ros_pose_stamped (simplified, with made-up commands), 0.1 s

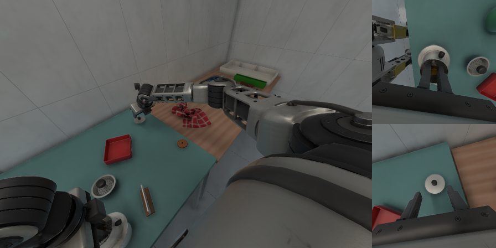R 667 -191 85, 59 9 -80, 15 -99 0, 58. L 257 83 129, 0 0 -100, 100 -3 0, 14. Base. Camera 103 -52 511, 56 -45 -70, -63 -78 0
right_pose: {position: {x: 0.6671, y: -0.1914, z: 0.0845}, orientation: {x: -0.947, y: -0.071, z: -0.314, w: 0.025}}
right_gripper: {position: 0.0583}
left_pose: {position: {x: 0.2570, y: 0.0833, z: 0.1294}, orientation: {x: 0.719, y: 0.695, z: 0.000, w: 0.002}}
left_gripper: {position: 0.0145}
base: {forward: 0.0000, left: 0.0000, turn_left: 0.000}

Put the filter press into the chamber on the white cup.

right_pose: {position: {x: 0.6674, y: -0.1914, z: 0.0840}, orientation: {x: -0.947, y: -0.071, z: -0.313, w: 0.025}}
left_pose: {position: {x: 0.2566, y: 0.0844, z: 0.1249}, orientation: {x: 0.720, y: 0.694, z: 0.000, w: -0.003}}
left_gripper: {position: 0.0073}
base: {forward: -0.0003, left: 0.0000, turn_left: 0.000}
